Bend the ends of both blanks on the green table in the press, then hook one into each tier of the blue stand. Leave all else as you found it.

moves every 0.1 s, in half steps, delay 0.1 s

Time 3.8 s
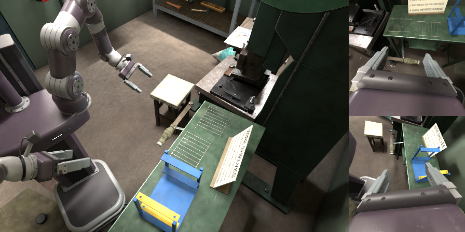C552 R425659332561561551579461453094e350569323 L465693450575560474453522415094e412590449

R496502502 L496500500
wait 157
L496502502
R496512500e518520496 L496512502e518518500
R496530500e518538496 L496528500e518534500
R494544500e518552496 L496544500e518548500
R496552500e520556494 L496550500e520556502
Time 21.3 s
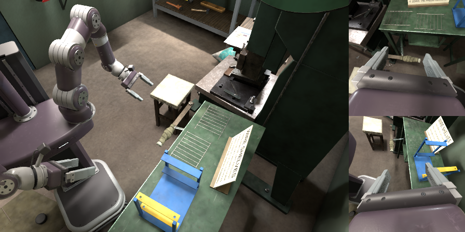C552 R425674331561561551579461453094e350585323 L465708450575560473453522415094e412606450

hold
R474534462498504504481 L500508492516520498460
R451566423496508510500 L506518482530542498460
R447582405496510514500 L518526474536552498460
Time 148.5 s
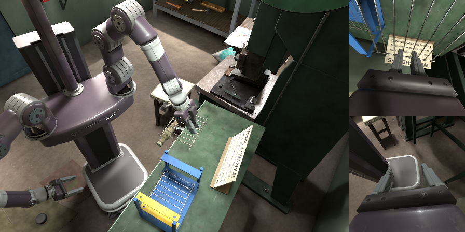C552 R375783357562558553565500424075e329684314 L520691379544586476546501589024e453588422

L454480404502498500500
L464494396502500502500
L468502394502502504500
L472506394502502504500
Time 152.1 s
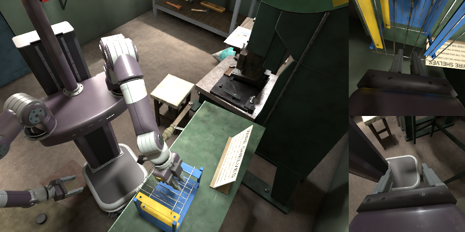C552 R375784357562558553565500424075e329684314 L506690321538591481547498588024e457600387

hold
hold
hold
hold
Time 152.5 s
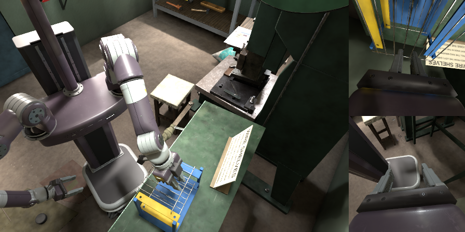C552 R375784357562558553565500424075e329684314 L506690321538591481547498588024e457600387

hold
hold
hold
hold
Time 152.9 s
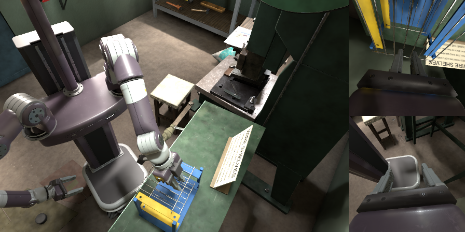C552 R375784357562558553565500424075e329684314 L506690321538591481547498588024e457600387

hold
hold
hold
hold
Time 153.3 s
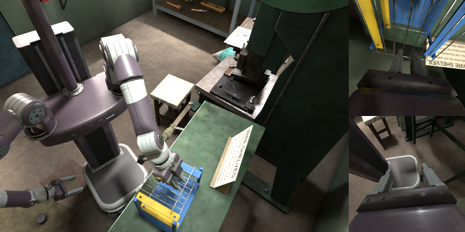C552 R375784357562558553565500424075e329684314 L506690321538591481547498588024e457600387

hold
hold
hold
hold
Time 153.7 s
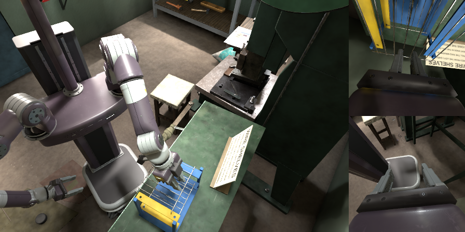C552 R375784357562558553565500424075e329684314 L506690321538591481547498588024e457600387

hold
L500508500
L506516498
L510518496498500500500
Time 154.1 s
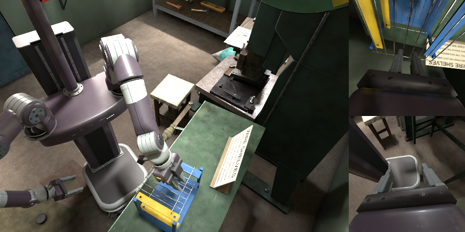C552 R375783357562558553565500424075e329684314 L506691320538591481547498588024e458601386

L508518496
L504518498
L502516498
L498516500
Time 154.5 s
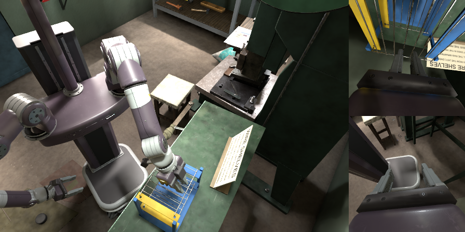C552 R375783357562558553565500424075e329684314 L509695320538591481547499588024e459604384

L496516500
L494516500
L494514500
L496510502
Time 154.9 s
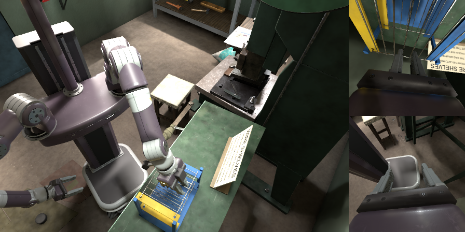C552 R375784357562558553565500424075e329684314 L509698319538591481547499588024e460605383

hold
hold
hold
hold
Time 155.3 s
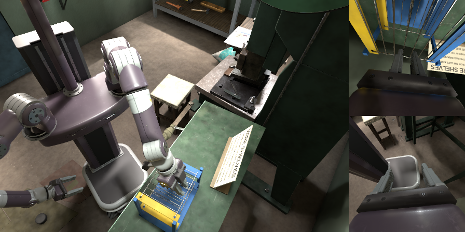C552 R375784357562558553565500424075e329684314 L509699319538590480547499588024e460606383

L496502502500500500511
hold
hold
hold
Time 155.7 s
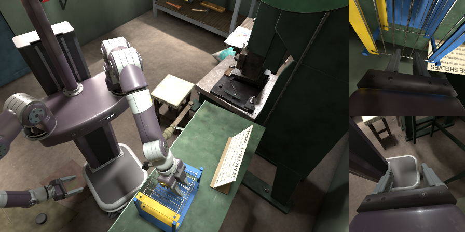C552 R375784357562558553565500424075e329684314 L509699319538591480547499588035e460606383

hold
L494484502
L490464506
L472454522
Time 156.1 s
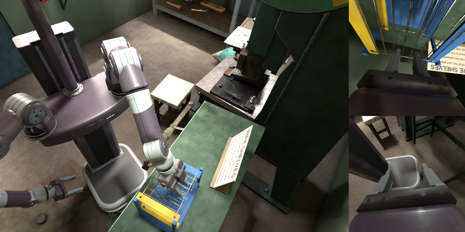C552 R375784357562558553565500424075e329684314 L509697319538591480547499588035e459603384

L450454540
L432458552
L426464558
L424468560
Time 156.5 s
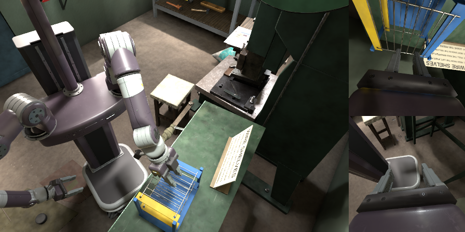C552 R375783357562558553565500424075e329684314 L499687328538590480548500588035e451594395

L426468560502500500540
L424466560502500500540
L426468558502500502540
L446480540502500502519
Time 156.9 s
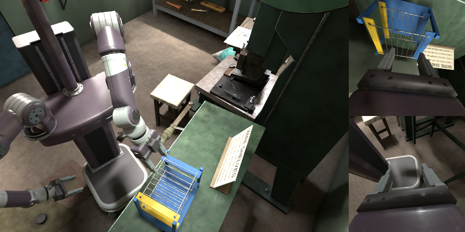C552 R375784357562558553565500424075e329684314 L486681339539590480548499588075e445588406

L474494518
hold
hold
L496500500
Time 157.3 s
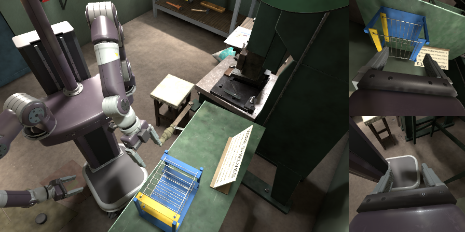C552 R375784357562558553565500424075e329684314 L479678344538590480548499588094e442585411

hold
hold
hold
hold
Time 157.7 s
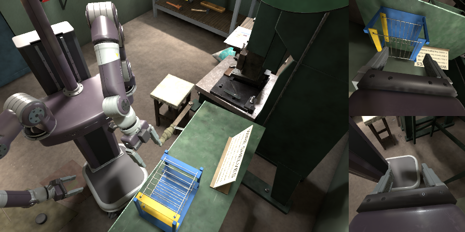C552 R375783357562558553565500424075e329684314 L479678344538591480548499588094e442585412

hold
hold
hold
hold
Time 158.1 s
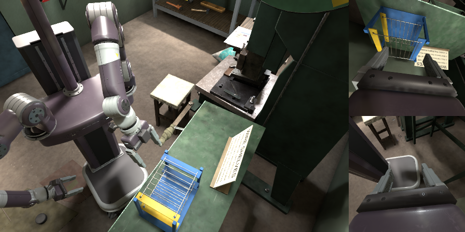C552 R375783357562558553565500424075e329684314 L479678344538591480548499588094e442585411

hold
hold
hold
hold
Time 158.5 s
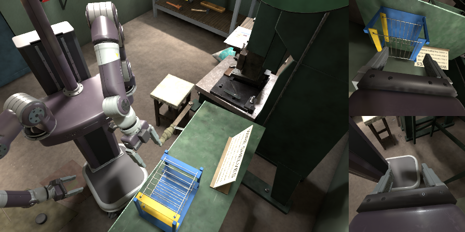C552 R375783357562558553565500424075e329684314 L479678344538591480548499588094e442585411

hold
hold
hold
hold
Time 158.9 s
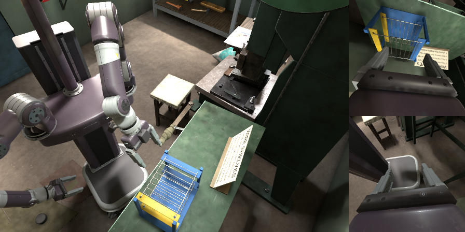C552 R375783357562558553565500424075e329684314 L479678344538591480548499588094e442585411

hold
hold
hold
hold
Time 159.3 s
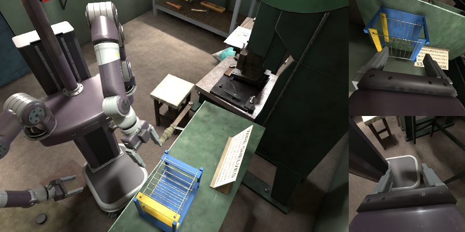C552 R375783357562558553565500424075e329684314 L479678344538591480548499588094e442585411

hold
hold
hold
hold
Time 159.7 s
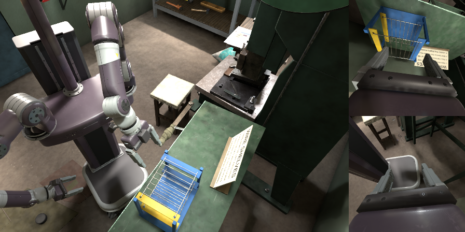C552 R375783357562558553565500424075e329684314 L479678344538591480548499588094e442585411

done
